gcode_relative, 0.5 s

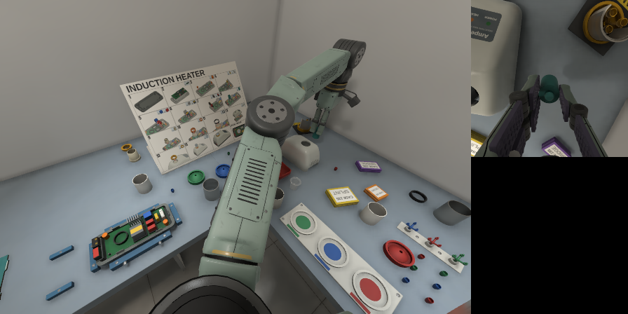R 666 -510 91, -1 0 -100, 46 -89 0, 24. Base. Camera 234 -27 467, 69 -24 -68, -32 -95 0

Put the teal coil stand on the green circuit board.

G91 G1 X-23.5 Y94.2 Z70.7 A-0.1 B-0.1 C3.8 S21.5
